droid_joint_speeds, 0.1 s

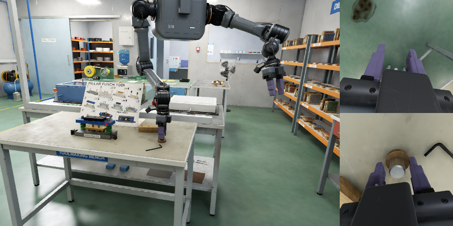R joints -13 -4 -13 86 24 -73 -75, 321 -166 36, 0 0 -100, 90 -44 0, 46. L joints 56 51 -65 92 -75 -35 126, 546 337 301, 29 11 -95, 11 -99 -8, 42. Torso joints 689. Base. Camera 1404 -406 463, -93 24 -26, 24 97 2

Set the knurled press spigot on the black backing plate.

[0.00, 0.00, 0.00, 0.00, 0.00, 0.00, 0.00, 0.94, 0.00, 0.00, 0.00, 0.00, 0.00, 0.00, 0.00, 0.56, 0.000, 0.000, 0.000, 0.00]
